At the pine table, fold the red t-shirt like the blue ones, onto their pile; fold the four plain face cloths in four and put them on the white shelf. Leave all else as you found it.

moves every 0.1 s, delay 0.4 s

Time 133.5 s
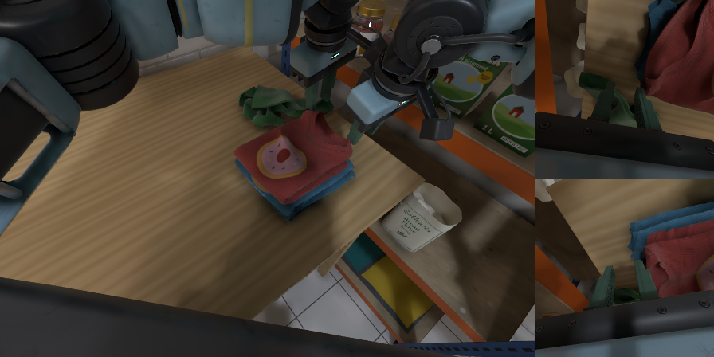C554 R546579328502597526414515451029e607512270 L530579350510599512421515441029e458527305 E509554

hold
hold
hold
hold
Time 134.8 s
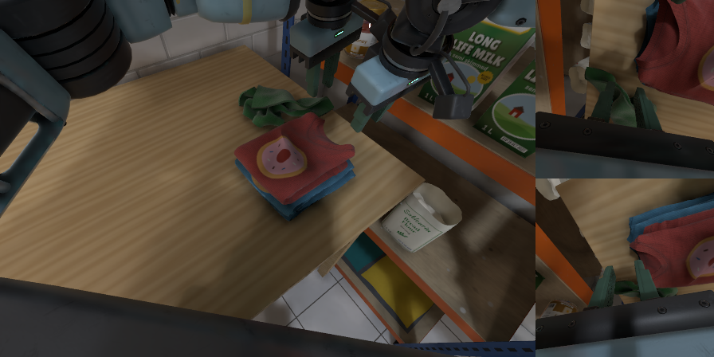C554 R545571327502597526414515451029e606508268 L529570350510599512421515441029e458523304 E509554

L480505477493500501500
L481506476492501502493
L483508477492501502500
L487509480493500501500
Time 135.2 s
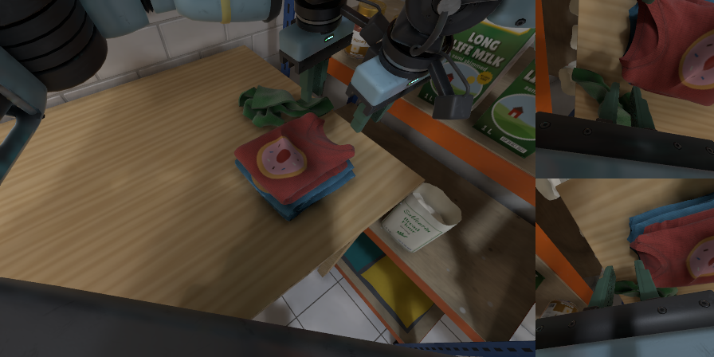C554 R545571327502597526414515451029e607508268 L523571344509599507420511441017e450522305 E509554

L490514484495500501500
L492519487e488507501
L494522490e490507501
L497521491500500500512e493507501
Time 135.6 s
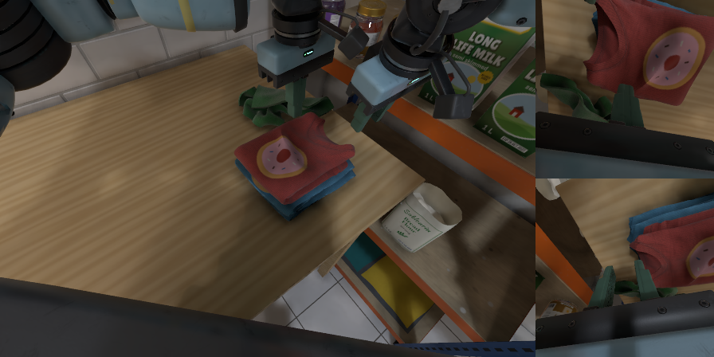C554 R545571327502597526414515451029e607508268 L515573334507600496420503441000e441523306 E509554

L498513495
L500504499
hold
L500500500500500500512
